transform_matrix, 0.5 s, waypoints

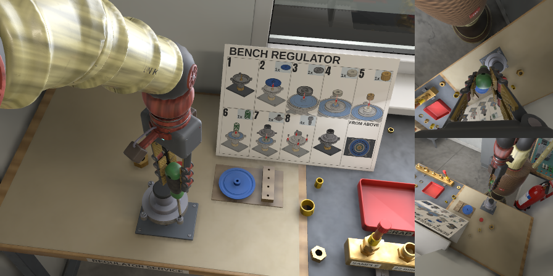R 401 -94 261, 1 0 -100, 56 83 0, 30. Camera -37 -179 950, 61 4 -79, 7 -100 1
matrix: -0.831 0.556 0.009 0.401 0.556 0.831 -0.003 -0.094 -0.009 0.003 -1.000 0.261; gripper: 0.030

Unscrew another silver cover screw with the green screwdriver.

matrix: 0.228 0.974 0.009 0.400 0.974 -0.228 0.003 -0.094 0.005 0.008 -1.000 0.259; gripper: 0.021
